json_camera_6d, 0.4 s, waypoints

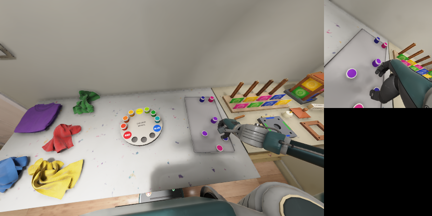R 343 135 620, 1 60 80, 16 -79 59, 47, tips 15 16 124, 23 78 126, 7 77 126, -10 40 66, -22 39 59. Base. Camera 654, 0 -61 -79
{"arm": {"position": [0.343, 0.135, 0.620], "rotation": [-0.987, -0.123, 0.100, 0.159, -0.788, 0.594], "gripper": 0.047, "thumb": [0.015, 0.016, 0.124], "index": [0.023, 0.078, 0.126], "middle": [0.007, 0.077, 0.126], "ring": [-0.010, 0.040, 0.066], "little": [-0.022, 0.039, 0.059]}, "base": [0.000, 0.000, 0.000]}

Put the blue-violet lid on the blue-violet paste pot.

{"arm": {"position": [0.389, 0.148, 0.612], "rotation": [-0.987, -0.120, 0.105, 0.159, -0.790, 0.592], "gripper": 0.048, "thumb": [0.015, 0.017, 0.124], "index": [0.023, 0.078, 0.126], "middle": [0.007, 0.078, 0.126], "ring": [-0.010, 0.040, 0.066], "little": [-0.021, 0.039, 0.059]}, "base": [0.000, 0.000, 0.000]}
